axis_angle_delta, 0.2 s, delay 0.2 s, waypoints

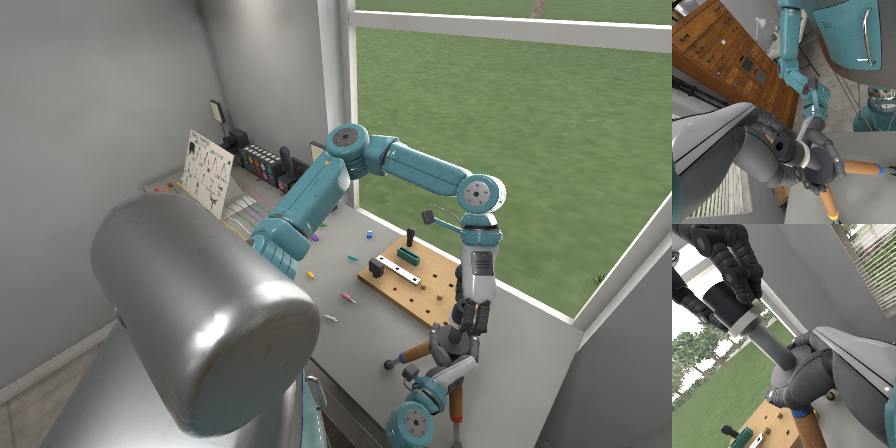R 421 228 233, 8 99 -9, 100 -9 -3, 35, tips 16 21 123, 24 74 124, 7 68 124. L 422 200 342, 0 2 -100, 6 100 2, 47, tips 15 -16 124, 24 -78 125, 7 -78 125. Base. Camera 215 -142 863, -4 76 -65, 100 0 -6

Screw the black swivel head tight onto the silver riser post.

right position: 0.0 0.0 -0.1; rotation: -0.09 -0.99 -0.08 0.4; gripper: 2.0; thumb: -0.1 1.3 -0.2; index: 0.0 -0.9 -0.1; middle: -0.1 -0.5 -0.2
left position: 0.0 -0.1 0.0; rotation: -0.02 -0.01 1.00 25.2; gripper: 4.7; thumb: 0.0 0.0 0.0; index: 0.0 0.0 0.0; middle: 0.0 -0.1 0.0
base: 0.0 0.0 0.0
